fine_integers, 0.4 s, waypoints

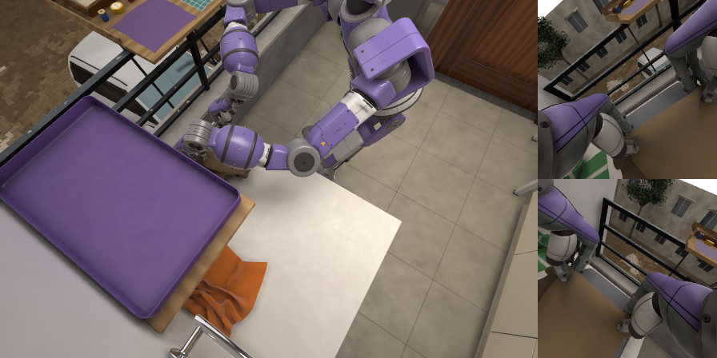R 523 44 897, 1 20 -98, 82 -56 -11, 3, tips 16 31 125, 19 49 125, 4 48 125, -13 47 122. L 624 140 898, -8 12 -99, -68 72 14, 5, tips 18 -28 126, 25 -48 125, 4 -49 126, -13 -47 122. Base. Camera 488 647 1739, -9 -39 -92, -97 24 -1
52269,4353,89742,-26277,-13693,-1549,305,1570,3081,12479,1886,4924,12513,393,4847,12537,-1284,4724,12151,62427,13976,89755,11470,-28789,-2149,513,1829,-2845,12551,2509,-4841,12514,431,-4873,12618,-1260,-4666,12158,0,0,0

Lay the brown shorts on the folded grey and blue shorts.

54094,2277,87294,-25779,-13361,-1089,38,1737,5660,11565,1933,3600,11958,459,4165,12181,-1274,4684,12134,64363,11958,87341,11230,-28519,-3043,0,1751,-5623,11632,1926,-3538,11902,498,-4036,12214,-1252,-4718,12140,3,-4,0
